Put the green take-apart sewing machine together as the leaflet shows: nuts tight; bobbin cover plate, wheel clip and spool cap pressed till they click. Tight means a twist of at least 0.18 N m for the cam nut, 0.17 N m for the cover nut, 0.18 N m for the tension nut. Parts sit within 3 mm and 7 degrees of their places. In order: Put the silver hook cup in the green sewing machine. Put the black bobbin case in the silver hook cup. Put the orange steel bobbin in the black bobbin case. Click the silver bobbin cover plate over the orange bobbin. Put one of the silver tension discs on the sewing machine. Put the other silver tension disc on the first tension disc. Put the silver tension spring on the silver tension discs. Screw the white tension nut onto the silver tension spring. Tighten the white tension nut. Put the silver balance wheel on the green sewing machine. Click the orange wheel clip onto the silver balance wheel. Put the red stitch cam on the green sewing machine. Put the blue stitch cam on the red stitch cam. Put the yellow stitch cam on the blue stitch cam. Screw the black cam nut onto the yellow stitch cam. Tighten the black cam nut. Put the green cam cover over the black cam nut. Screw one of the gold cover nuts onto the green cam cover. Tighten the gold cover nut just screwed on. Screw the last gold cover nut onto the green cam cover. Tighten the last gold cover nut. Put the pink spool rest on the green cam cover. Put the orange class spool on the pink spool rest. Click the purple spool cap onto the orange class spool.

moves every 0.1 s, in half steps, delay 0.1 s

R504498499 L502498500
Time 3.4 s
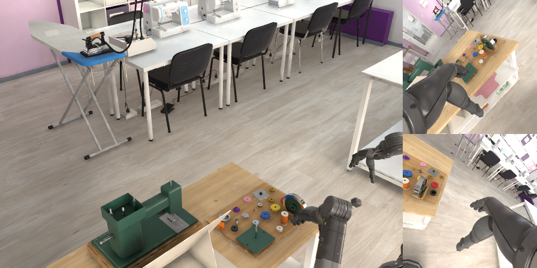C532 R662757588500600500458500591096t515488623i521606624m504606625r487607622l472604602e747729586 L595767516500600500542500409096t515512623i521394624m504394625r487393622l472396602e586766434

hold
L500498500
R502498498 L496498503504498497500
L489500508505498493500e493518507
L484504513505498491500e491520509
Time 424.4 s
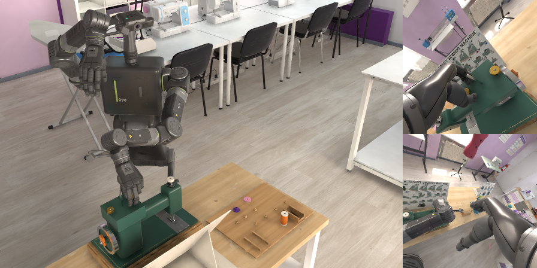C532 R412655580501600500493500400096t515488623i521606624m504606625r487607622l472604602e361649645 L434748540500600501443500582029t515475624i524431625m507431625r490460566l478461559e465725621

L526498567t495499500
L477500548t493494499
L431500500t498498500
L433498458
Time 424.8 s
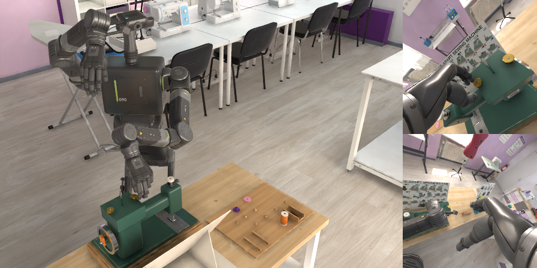C532 R414654581500600500493500400096t515488623i521606624m504606625r487607622l472604602e361649645 L440748549500600499443500582029t515476625i524431625m507431625r490460566l478461559e474733624

L467498440t501500500
L518496459
L565496504
L564496545
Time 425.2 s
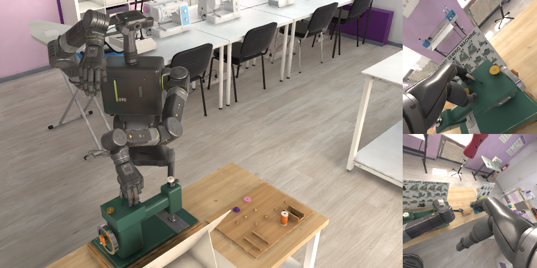C532 R412655580501600500493500400096t515488623i521606624m504606625r487607622l472604602e361649645 L434748540501600501443500582028t515475625i524431626m507431625r490460566l478461559e466725621

L526500567
L477498548t493494499e501516506
L431498500t498498500
L433498458
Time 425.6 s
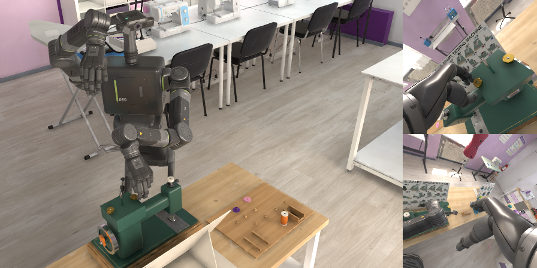C532 R413654581500600500493500400096t515488623i521606624m504606625r487607622l472604602e361649645 L440748550500600499443500582029t515475625i524431626m507431625r490460566l478461559e474733624

L466498438t501501500
L518498459
L563496504
L562498547
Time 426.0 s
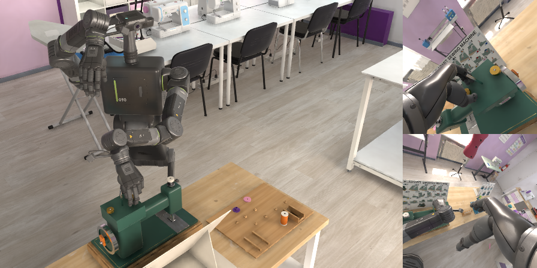C532 R412655580501600500493500400096t515488623i521606624m504606625r487607622l472604602e361649645 L435748540500600501443500582029t515475625i524431626m507431625r490460566l478461559e466725621

L526498567
L477498546t494494499
L431498500t499498500
L433498458t500499500
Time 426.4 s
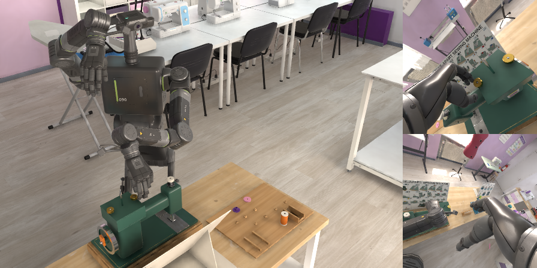C532 R414654581500600500493500400096t515488623i521606624m504606625r487607622l472604602e361649645 L440748549500600499443500582030t515476624i524431626m507431625r490460566l478461559e474733624

L464498439
L518498459
L565496504
L564496547e575544511
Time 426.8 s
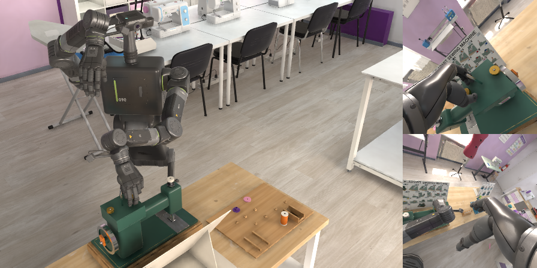C532 R412655580501600500493500400096t515488623i521606624m504606625r487607622l472604602e361649645 L434749540500600501443500582029t515475624i524431626m507431625r490460566l478461559e465725622

L526498567e549542513
L477500546t494495499e499516506
L431500500
L433498458t500499500
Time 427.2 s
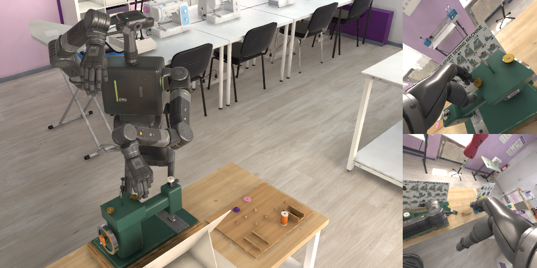C532 R414654581500600500493500400096t515488623i521606624m504606625r487607622l472604602e361649645 L440749549500600499443500582029t515476625i524431626m507431625r490460566l478461559e475733624

L464498439t501500500
L518498459
L563496504
L572496535
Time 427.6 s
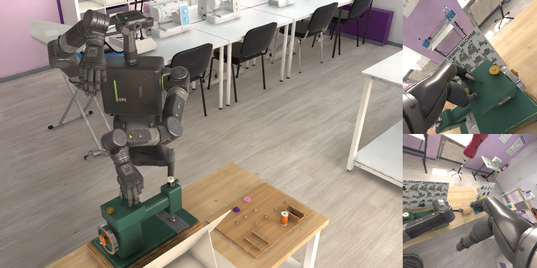C532 R412655580501600500493500400096t515488623i521606624m504606625r487607622l472604602e361649645 L434749540500600501443500582029t515475624i524431626m507431625r490460566l478461559e466725621

L552498533
Lt492493499
Lt497497499
Lt499499500
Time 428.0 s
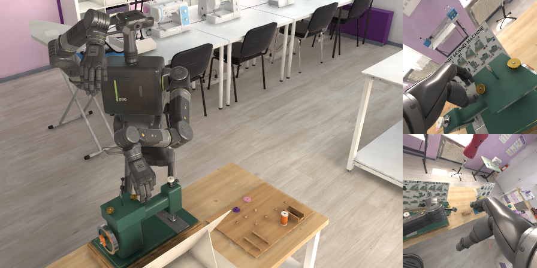C532 R413654581500600500493500400096t515488623i521606624m504606625r487607622l472604602e361649645 L444748545500600500443500582029t515476625i524432625m507431625r490460566l478461559e475731623

Lt501500500
hold
hold
L498496502
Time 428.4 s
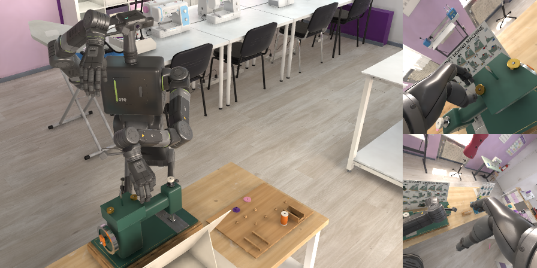C532 R413655580501600500493500400096t515488623i521606624m504606625r487607622l472604602e361649645 L444749544500600500443500582028t515475624i524432625m507431625r490460566l478461559e475730623

L498496502
hold
hold
L480498527
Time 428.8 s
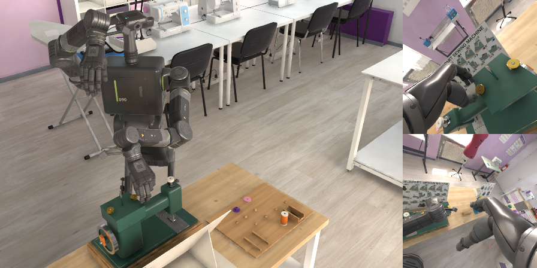C532 R413654581500600500493500400096t515488623i521606624m504606625r487607622l472604602e361649645 L444748545500600500443500582028t515475624i524432625m507431625r490460566l478461559e475730623

L461498547
L437498522
L429496474
L453496445
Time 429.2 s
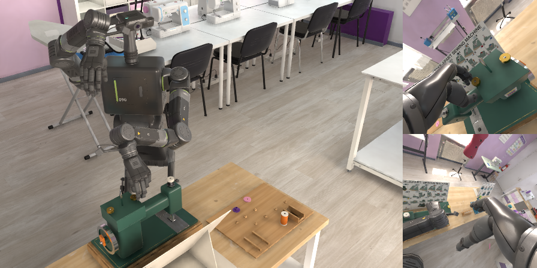C532 R413654581500600500493500400096t515488623i521606624m504606625r487607622l472604602e361649645 L438748549500600500442501581031t515475624i523426626m507432625r490460566l478461559e472732623

L498498446i500507499
L548498484i500501500m500505499
L571498529m500501500e576536507
L542498560
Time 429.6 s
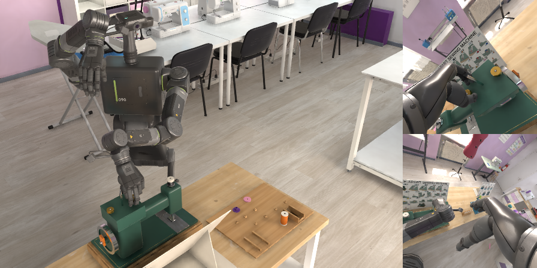C532 R412655580501600500493500400096t515488623i521606624m504606625r487607622l472604602e361649645 L436748540500600500443500582028t515475624i524432625m506431625r490460566l478461559e467726622

L499498561m500499500
L445498521
L427500473
L449498443i500505499
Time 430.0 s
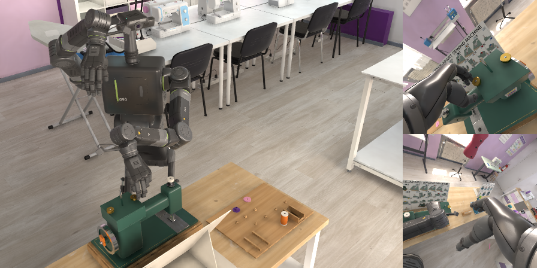C532 R414654581500600500493500400096t515488623i521606624m504606625r487607622l472604602e361649645 L439748549500600499442501582031t515475624i523427626m506431625r490460566l478461559e473732623

L496498446i500507498
L548496484i500501500m500504499
L574496531
L544498562
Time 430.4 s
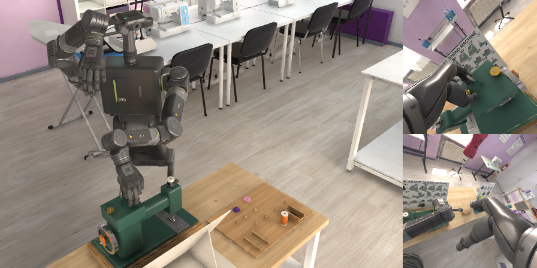C532 R411655580501600500493500400096t515488623i521606624m504606625r487607622l472604602e361649645 L435748540500600500443500582028t515475624i524432625m506431625r490460566l478461559e467725621

L499500561
L444498519
L423498473
L449498443
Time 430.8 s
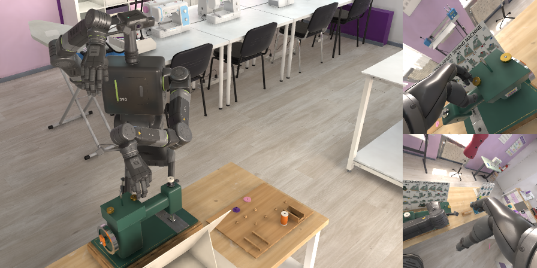C532 R414654581500600500493500400096t515488623i521606624m504606625r487607622l472604602e361649645 L439748549500600499442500582031t515475624i523428626m506431625r490460566l478461559e472732624

L496498446i500507499
L548496484i500502499e540498496
L569496528
L534498537i500499500
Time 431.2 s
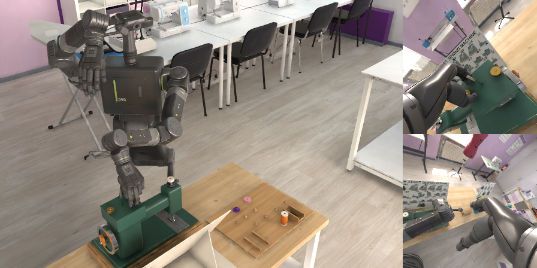C532 R411655580501600500493500400096t515488623i521606624m504606625r487607622l472604602e361649645 L436748540500600500443500582029t515475624i524432625m506431625r490460566l478461559e467725621

L489498520500498500500t494496499
L466498505500488500500t497496499
L478498501500474500500t499499500
L492498501500466500500
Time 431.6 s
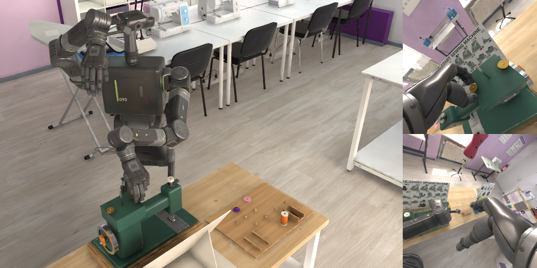C532 R414654581500600500493500400096t515488623i521606624m504606625r487607622l472604602e361649645 L438748545500600500441500581029t515475624i524431625m506431625r490460566l478461559e470728622

L496496503500466500500t501500500
L501496504500466500500e470468492
L501498504500464500500
L500496502500464498500e469454495
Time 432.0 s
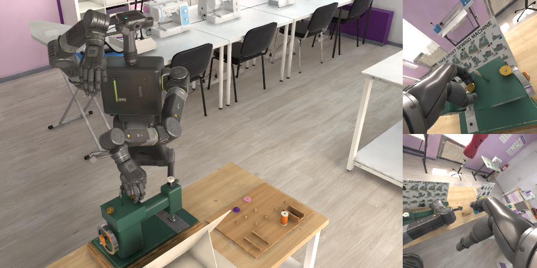C532 R412655580501600500493500400096t515488623i521606624m504606625r487607622l472604602e361649645 L436749545500600500424500565028t515475624i524431625m506431625r490460566l478461559e463724622

L498498502500466500500
L500496500500466500500e463448498
L500498502500468500500
L500496502500478498500
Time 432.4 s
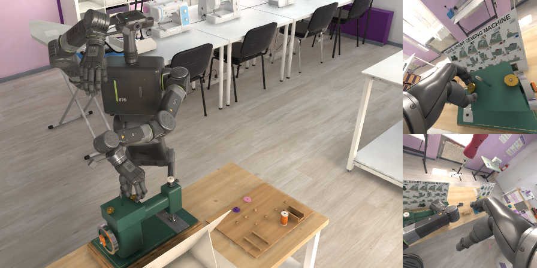C532 R413654580501600500493500400096t515488623i521606624m504606625r487607622l472604602e361649645 L436749545500600500410500544028t515475624i524431625m506431625r490460566l478461559e457716621

L501498504500492500500
hold
hold
hold
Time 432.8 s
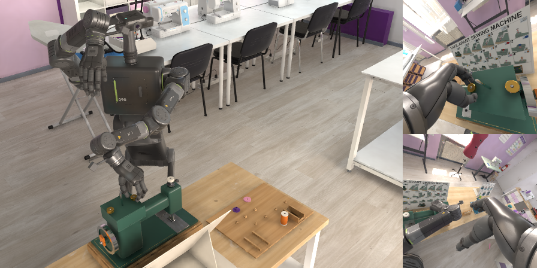C532 R412654581501600500493500400096t515488623i521606624m504606625r487607622l472604602e361649645 L436748544500600500406500535028t515475624i524431625m506431625r490460566l478461559e453712621

L501498504
Lt500498500i500503500m500503500
Lt500493500i500509500m500508500
Lt500498500i500502500m500501500
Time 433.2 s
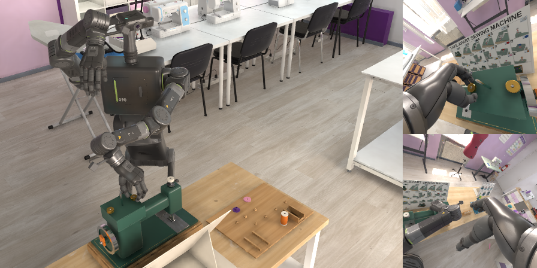C532 R413654580501600500493500400096t515488623i521606624m504606625r487607622l472604602e361649645 L436748545500600500407500536028t515474624i524432625m506432625r490460566l478461559e453712621

Lt501489497i499505498m500505498r500500499l501500499
Lt502479492i498509496m500509495r500500497l501500497
Lt503471488i498514495m499514494
Lm499513494r500500497
